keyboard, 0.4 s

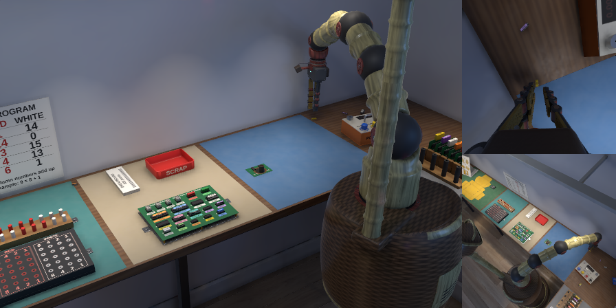R 336 919 2045, -1 100 -1, 19 -1 -98, 19. Base. Camera 990, -1 49 87, 100 1 0

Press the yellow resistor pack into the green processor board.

> d2 f19 w3
